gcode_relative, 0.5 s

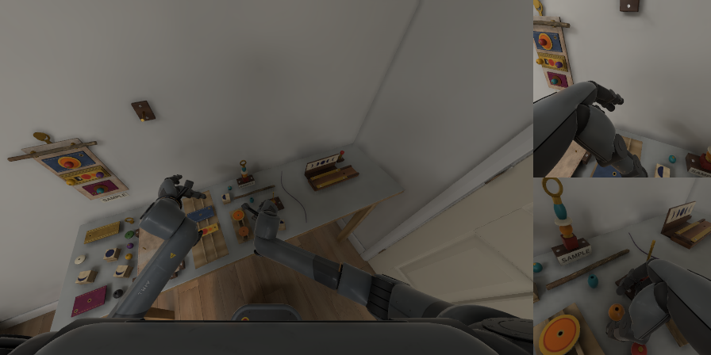R 513 35 34, 22 45 -86, 81 -58 -10, 28, tips 17 16 124, 26 76 125, 6 44 75, -13 40 67. L 497 268 233, 59 -27 -76, -52 -85 -11, 96, tips 17 13 122, 29 -106 123, 6 -107 125, -18 -107 121. Base. Head 0 50. Camera 128 0 729, 64 0 -77, 0 -100 0

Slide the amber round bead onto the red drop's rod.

T1 G91 G1 X1.5 Y0.1 Z-11.6 A0.0 B0.0 C0.0 S26.7
T1 M100 (thumb) 0.0 2.6 0.0
T1 M100 (index) 0.1 -2.5 0.0
